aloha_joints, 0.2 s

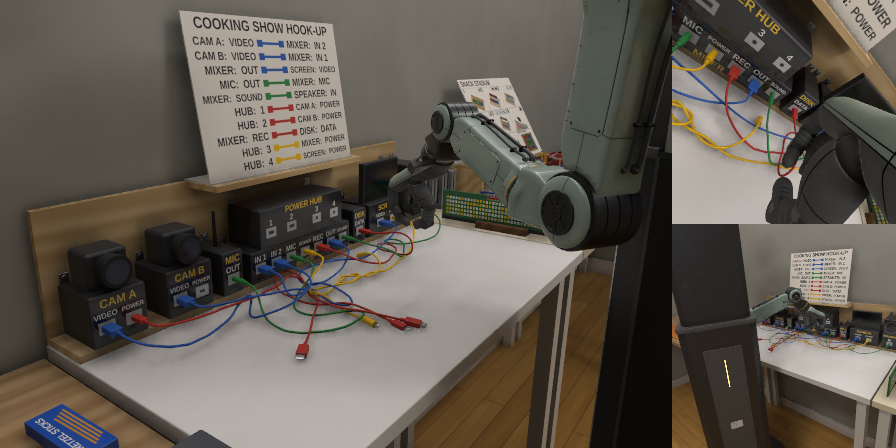R joints 91 -1 111 1 -72 -18, 82 -490 101, -17 -5 -98, 24 -97 0, 5, tips 22 39 129, 24 74 131, 8 53 89, -14 48 79. Torso joints 760. Base. Camera 624 500 426, -33 -90 -27, -94 35 -1
[1.590, -0.015, 1.941, 0.023, -1.258, -0.322, 0.04, 0.022, 0.039, 0.129, 0.024, 0.074, 0.131, 0.008, 0.053, 0.089, -0.014, 0.048, 0.079, 0.760, 0.000, 0.000, 0.000]

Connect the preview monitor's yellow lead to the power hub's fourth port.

[1.560, -0.004, 1.928, -0.070, -1.278, -0.049, 0.04, 0.022, 0.039, 0.129, 0.024, 0.074, 0.131, 0.008, 0.052, 0.089, -0.014, 0.048, 0.079, 0.760, 0.000, 0.000, 0.000]
